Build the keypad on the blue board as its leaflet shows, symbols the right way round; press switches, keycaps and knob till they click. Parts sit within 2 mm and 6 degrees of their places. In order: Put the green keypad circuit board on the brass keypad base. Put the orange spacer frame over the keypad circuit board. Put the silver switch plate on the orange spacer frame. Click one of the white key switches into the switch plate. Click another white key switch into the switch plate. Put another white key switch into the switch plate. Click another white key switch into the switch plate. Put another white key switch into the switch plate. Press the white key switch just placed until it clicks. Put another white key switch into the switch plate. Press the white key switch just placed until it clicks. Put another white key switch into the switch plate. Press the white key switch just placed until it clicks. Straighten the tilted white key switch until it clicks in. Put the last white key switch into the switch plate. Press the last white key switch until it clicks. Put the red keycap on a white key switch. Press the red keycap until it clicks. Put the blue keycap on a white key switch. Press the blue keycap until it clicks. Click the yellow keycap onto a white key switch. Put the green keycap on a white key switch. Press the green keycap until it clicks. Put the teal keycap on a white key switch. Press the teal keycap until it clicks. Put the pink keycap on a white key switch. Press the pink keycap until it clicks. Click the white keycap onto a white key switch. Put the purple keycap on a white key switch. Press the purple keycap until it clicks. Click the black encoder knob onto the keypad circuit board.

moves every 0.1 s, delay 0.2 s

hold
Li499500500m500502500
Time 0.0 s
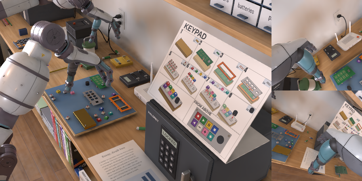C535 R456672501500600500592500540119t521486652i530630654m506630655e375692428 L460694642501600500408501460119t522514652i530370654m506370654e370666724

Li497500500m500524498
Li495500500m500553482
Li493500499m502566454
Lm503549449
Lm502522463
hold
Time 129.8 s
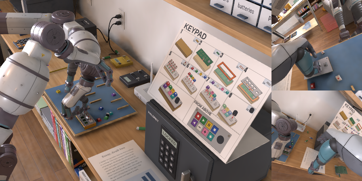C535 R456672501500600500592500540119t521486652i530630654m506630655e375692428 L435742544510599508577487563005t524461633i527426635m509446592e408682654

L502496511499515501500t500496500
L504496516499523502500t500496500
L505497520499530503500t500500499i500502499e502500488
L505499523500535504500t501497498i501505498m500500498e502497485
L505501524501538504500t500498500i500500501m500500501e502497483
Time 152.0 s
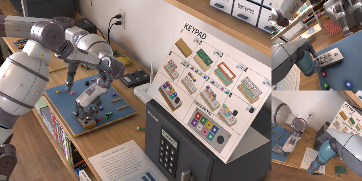C535 R456672501500600500592500540119t521486652i530630654m506630655e375692428 L448738536500600500579500561000t524457633i527427635m508446593e409684639

hold
L500500501500496499500t500497500i500503500e500497507
L500499501501491499500t500497499i500503499m500500499e499496513
L499499502501483499500t500499500i500501500
L499499502502475498500t500499499i500502499e497491531
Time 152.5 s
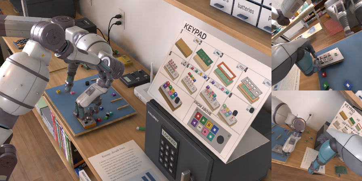C535 R456672501500600500592500540119t521486652i530630654m506630655e375692428 L448739537501600501577499564000t524455633i527428635m508446593e409683640

L499500504503467497500t500495498i501505498m500500497
L498499504503462497500t499500500i500501500m500500501e495476538
L498499503503460498500t500497499i500503499m500500499e494467533
L499499503503461498500t500502502i500498502m500500502
L499500503503463499500i500498501
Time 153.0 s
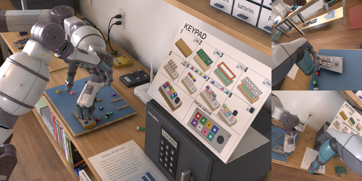C535 R456672501500600500592500540119t521486652i530630654m506630655e375692428 L448738539502600509523491597000t524452632i527431634m508446592e407672658

L500500503503465499500t500502501e495465507
L500500503504466500500e497485505
L499500503504466501500e500507504
L500501503504465501500e502524503
L501501504504462501500e503535500
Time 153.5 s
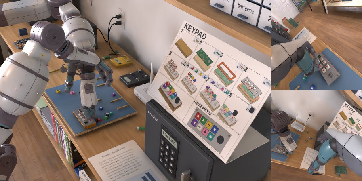C535 R456672501500600500592500540119t521486652i530630654m506630655e375692428 L447738540494599516459483590000t524454633i528429635m508446593e405661662

L501501504504460502500e503534495
L501500504504460503500e503514489
L501500505505460503500
L501500505504460503500
L500500505503460504500e503494484
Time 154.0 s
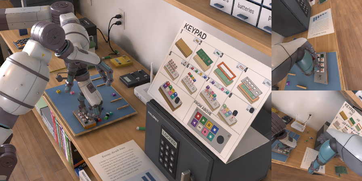C535 R456672501500600500592500540119t521486652i530630654m506630655e375692428 L447738543477597511411475538000t524454633i527429635m508446593e407671659

L500501506502460505500e503495484
L500501506502460505500e503500484
L500500507501460505500e502503488
L499500507501462505500e501504491
L498501505500467504500e501505493
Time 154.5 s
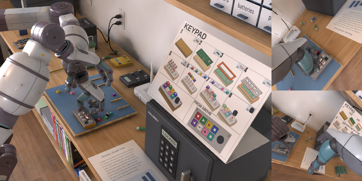C535 R456672501500600500592500540119t521486652i530630654m506630655e375692428 L447738545467594491411466468000t524454633i527429635m508446593e408671653

L498503504500473503500e501507494
L499503503500482503500e501505496
L500502502500490502500
hold
L500500500501499500500
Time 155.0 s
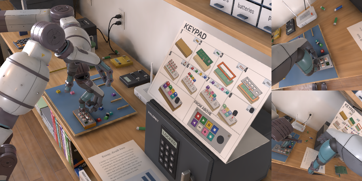C535 R456672501500600500592500540119t521486652i530630654m506630655e375692428 L447739547470592476435461435000t524454633i527429635m508446593e408674651

hold
L500500500500500500500
hold
L500500499
L501501496
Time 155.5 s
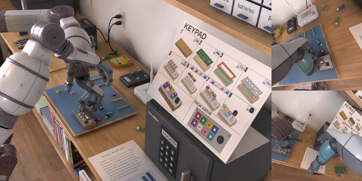C535 R456672501500600500592500540119t521486652i530630654m506630655e375692428 L447739547470592476436461434000t524454633i527429635m508446593e408674651

L502501494501501499500
L502502493
L502501493501501499500
L502502495
L501503497
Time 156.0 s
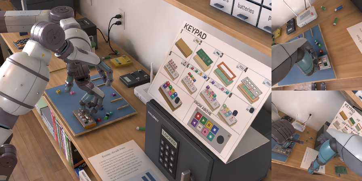C535 R456672501500600500592500540119t521486652i530630654m506630655e375692428 L447740544470593477435463434000t524454633i527429635m508446593e409674648

L499504498
L498504499
L498505499
L499504499
L499503499
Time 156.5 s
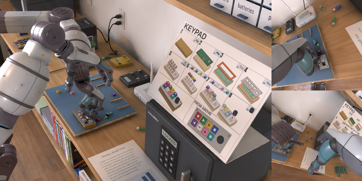C535 R456672501500600500592500540119t521486652i530630654m506630655e375692428 L447742543471593477434463434000t524454633i527429635m508446593e409675646

hold
hold
hold
Li500502500
L500500500i500505500
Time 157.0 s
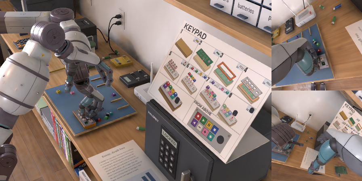C535 R456672501500600500592500540119t521486652i530630654m506630655e375692428 L447742542471593477434463434000t524454633i527429635m508446593e409675646

hold
L500499500i500500499
Lt500497499i500501499m500500498
Lt500495499i500502499m500501496
Lt501495498i501503499
L501500500i501503498m500500496
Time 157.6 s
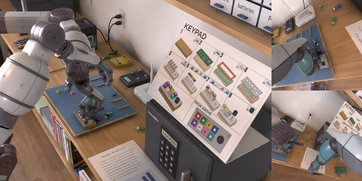C535 R456672501500600500592500540119t521486652i530630654m506630655e375692428 L447742542471593477434463434000t524453633i528433634m508446592e409675646

L501499500t501495498i501504498m500500496
L501498501m500500496
L501496501m500500496
L501496501m500500496
L501496500501501498500m500500496
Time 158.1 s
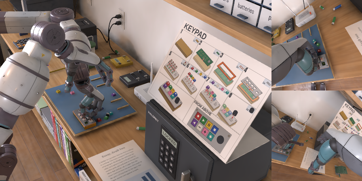C535 R456672501500600500592500540119t521486652i530630654m506630655e375692428 L447742543471593477434463434000t525452633i528433635m509446586e409675646

L500497500502501497500
L499497499504502496500m500499497
L499497499505502494500
L498497498506503492500e500484491
L498497498506504491500
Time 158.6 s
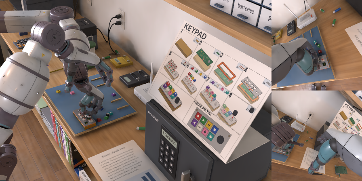C535 R456672501500600500592500540119t521486652i530630654m506630655e375692428 L448740543474595481432468434000t525451633i528433635m509446581e409673645

L498497498507504490500
L498499499507503491500m500499499e500497493
L499500499506503492500e501506493
L499501499505503492500
L499501499503502494500e500501496
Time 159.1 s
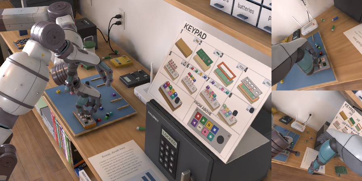C535 R456672501500600500592500540119t521486652i530630654m506630655e375692428 L447739543489599493424487436000t525451633i528433635m509445579e409667641

L499500499502501496500
hold
L500501500
hold
hold
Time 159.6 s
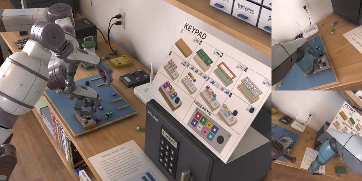C535 R456672501500600500592500540119t521486652i530630654m506630655e375692428 L447739542498600498421498438000t525451633i528433635m509444578e409668639

L499501500499500500500
L499502501
L500504501499501500500e500508506
L500505501e500515506
L500505500499500500500e500517504
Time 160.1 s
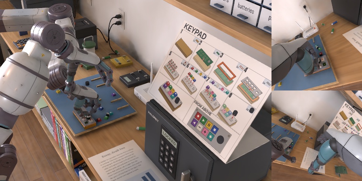C535 R456672501500600500592500540119t521486652i530630654m506630655e375692428 L447739543498600498421497438000t525451633i528433635m509444578e409668639

L500505500e500515503
L500504500e500510502
L500503500
hold
hold
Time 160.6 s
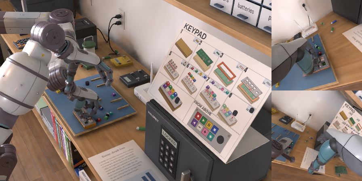C535 R456672501500600500592500540119t521486652i530630654m506630655e374692428 L447742543498600496421496439000t525452633i528433635m509444578e409675641

Li500505498
hold
Lt500496498i500503498
Lt500498499i500501499
L500499500t500500499i500499500
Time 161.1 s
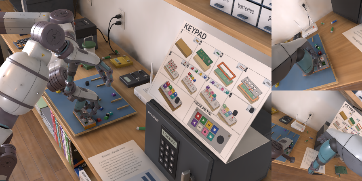C535 R456672501500600500592500540119t521486652i530630654m506630655e375692428 L447742543498600496421497439000t524452633i528434635m509444578e409675641

L500498500t500501500
L500497500t500502500i500498500m500500501
L503498502499500501500t500505500i499494500m500501506
L506499504499500503500t500508500i499491500m500502509
L509500506498500505500t500509500i499490500m500502509
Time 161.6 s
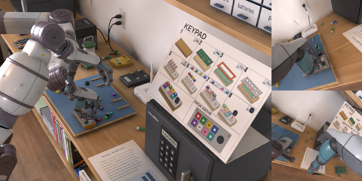C535 R456672501500600500592500540119t521486652i530630654m506630655e375692428 L447741543498600496421497439000t524452633i528432635m509444579e409675641

L509500506497500506500m500500507
L507500504m500499505
L504501502499500501500m500499504
L501503500
L500504500
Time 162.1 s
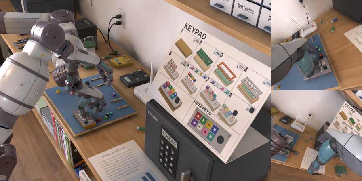C535 R456672501500600500592500540119t521486652i530630654m506630655e375692428 L451741545491599493422489439008t524462633i526421635m509446591e409677644

L500506500
L500507500
L500509501t500500501
L500512501
L500512501e500502500
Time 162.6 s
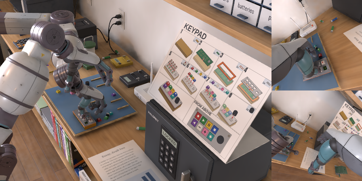C535 R455671501500600500592500540119t521486652i530630654m506630655e374692428 L451743545491599492421488439009t524462632i526421635m509445593e409678644

L501513501t500501503
Lt500501504
hold
Lt500501505
hold
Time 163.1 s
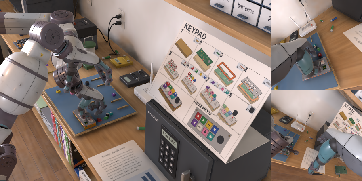C535 R455671501500600500592500540119t521486652i530630654m506630655e374692427 L451743545491599492421488439008t524462630i526421635m509445593e409678645

L501512501t500504507i499498500
L501508501t500505507
L501503501t500505507
L500500501t500505506
L500498500t500505505
L500497500501501500500
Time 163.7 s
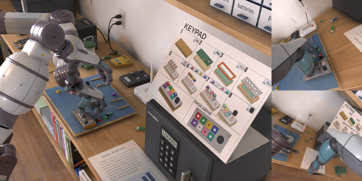C535 R456672501500600500592500540119t521486652i530630654m506630655e375692428 L451742545491599492422487439011t524464634i526419635m509445593e409678645

L502497502501503500500t500504501
L509497507502509498500
L518498513502515496500t500499497e498488519
L528501520502522495500t500497496e496499530
L533504525502527495500e493522540
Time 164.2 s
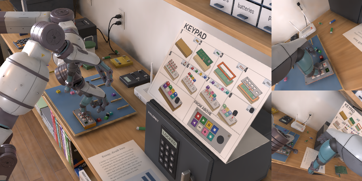C535 R456672501500600500592500540119t521486652i530630654m506630655e375692428 L454740547492600495416490447015t524468637i526419635m509445593e409676647

L531508524501525495500e492532538
L524511519500519495500e492523531
L514509510500511496500
L505505504499505498500
L501503501499502499500
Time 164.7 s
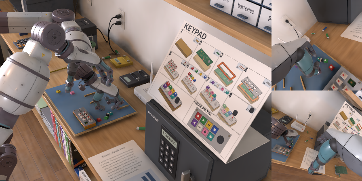C535 R456672501500600500592500540119t521486652i530630654m506630655e375692428 L469744558499600501401499484013t524465634i526419635m509445593e406683663

hold
hold
hold
L500500499498501500500
L500499499496503500500
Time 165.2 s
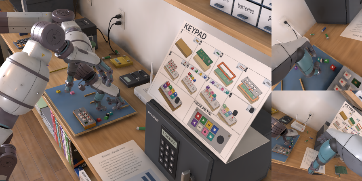C535 R456672501500600500592500540119t521486652i530630654m506630655e375692428 L470745559500600500401500487013t524465634i526419635m509445593e405684665

L500499500493506499500
L499499499490508499500
L499499498487510499500
L500499498485511500500
L500499498484512501500e486520528
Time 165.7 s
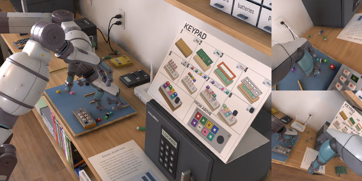C535 R456672501500600500592500540119t521486652i530630654m506630655e375692428 L470744557500599488400500496013t524465634i526419635m509445593e403688671

L500500498483513501500
L500499498483513502500
L500500498484512503500
L501499497486510503500
L501500498488509503500
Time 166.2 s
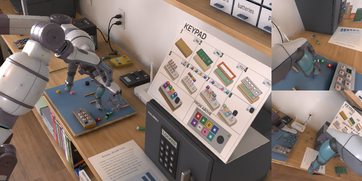C535 R456672501500600500592500540119t521486652i530630654m506630655e375692428 L469743555492592462402500520013t524465634i526419635m509445593e396699684

L501500499491507502500
L501501499493504501500e496506504
L500502499
L500504500
L500507500
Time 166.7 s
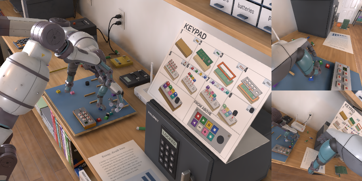C535 R456672501500600500592500540119t521486652i530630654m506630655e375692428 L469743554483584449405500532012t524465634i526419635m509445593e393705688

L500508500
L500509500
L500508500
L500506500
L500504500
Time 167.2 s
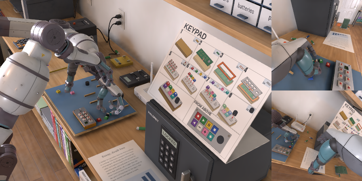C535 R456672501500600500592500540119t521486652i530630654m506630655e375692428 L469747553483584449405500532012t524465634i526419635m509445593e392708688

hold
hold
L500500500
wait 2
Lt500498500i500503500
Lt500496500i501505500
hold
Li501505500
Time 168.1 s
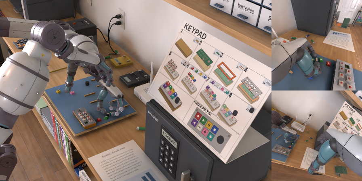C535 R456672501500600500592500540119t521486652i530630654m506630655e375692428 L469748553483584449405500532010t524464634i526421635m509445593e392709688

Lt500498499i500505500
Li500505500
Lt500497500i501505500
Lt500497500i501505500
Lt500496500i501505500
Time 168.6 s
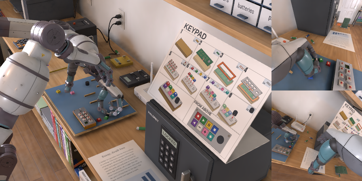C535 R456672501500600500592500540119t521486652i530630654m506630655e375692428 L469748553483584449405500532002t524460633i527429635m509445593e392709688

Lt500499499i500501499
Lt500497498i500502498m500500497
Lm500501496
Lt500496498i500504498
L500498500m500500496
